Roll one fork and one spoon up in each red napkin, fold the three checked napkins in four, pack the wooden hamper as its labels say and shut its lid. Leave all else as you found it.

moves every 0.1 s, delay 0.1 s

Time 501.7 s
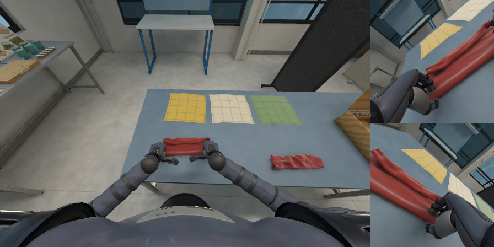C555 R534673322500600508503492600023t515529624i521566625m504567625r488568622l473570609e599622245 L472673320500600508497508400023t515471624i521433625m504433625r488433622l472430609e413625235 E500554

R500506500 L500507500i500499500m500500501
Lt500503501i500499501m500500501
Lt500504502
Lt500505502
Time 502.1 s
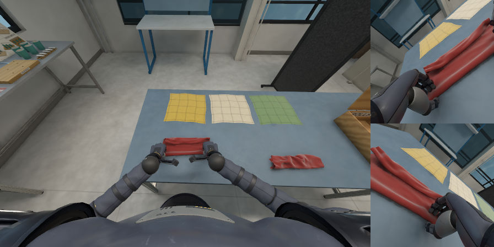C555 R534674323500600508503492600024t515528624i521567626m504567626r488568622l473570609e598622245 L473675320500600508497508400023t515470623i521433625m504433626r488433622l472430609e414625236 E500554

Rt500497501 L499503500
R501503500501500499500t501500500i500498499m500499499r500493500l500493500 Lt501500500i500502499m500502499r500506500l500507500
R501503501t501505499i500495499m500498499 L499503500t500502501i500502500m500502500r500501500l500502500
Rt501508498i500495499m500497499 L499503501501500501500t501500500i500501500m500501500r500505500l500505500
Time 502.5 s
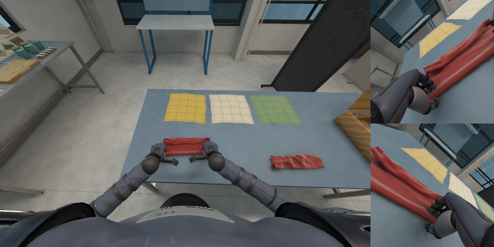C555 R534674323500600509503491600023t515528624i521565625m504566625r487564622l473566610e598622245 L473674320501600508497508400021t515470624i521434625m504434625r488436622l472434609e413625236 E500554

R500503502501500500500t501508498i500496499 Lt500496499i500502500m500501500
R500503503502500500500r500499500l500499500 L499504502501500500500t500492498i500504499m500503499r500504500l500504500
Rt500503500i500498500m500499500r500499500l500499500 L499503502502500500500t501491498i500504499
Rm500499500l500499500 L499502502t501495499
